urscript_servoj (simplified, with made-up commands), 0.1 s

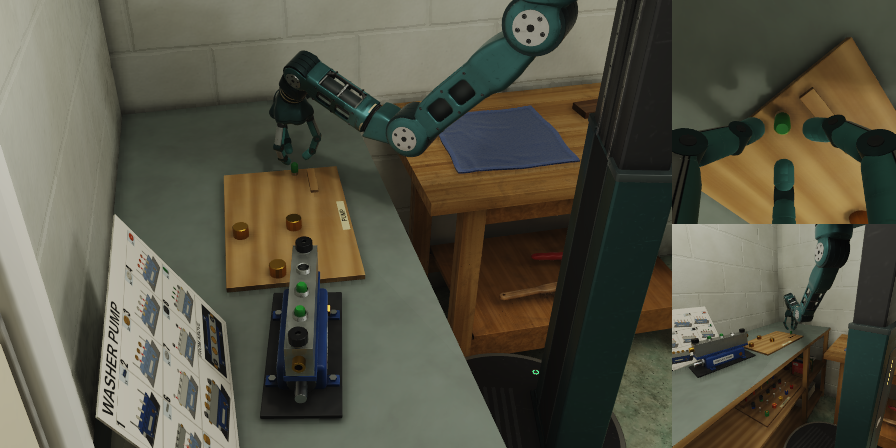R joints 25 34 81 -21 -81 -149, 546 -257 69, 0 1 -100, -52 85 0, 38, tips 0 -28 153, 23 13 152, -23 13 153. Torso joints 652. Base. Camera 333 1253 934, 6 -82 -57, -100 -7 -2
servoj([0.4310, 0.5930, 1.4068, -0.3661, -1.4052, -2.6044])
rq_move(190)
set_thumb([0.000, -0.028, 0.153])
set_index([0.023, 0.013, 0.152])
set_middle([-0.023, 0.013, 0.153])
set_torso([0.652])
set_base([0.000, 0.000, 0.0000])

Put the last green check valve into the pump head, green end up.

servoj([0.4335, 0.5898, 1.3938, -0.3699, -1.3875, -2.5970])
set_thumb([0.000, -0.027, 0.152])
set_index([0.024, 0.013, 0.152])
set_middle([-0.024, 0.014, 0.153])
set_base([0.000, 0.000, 0.0005])
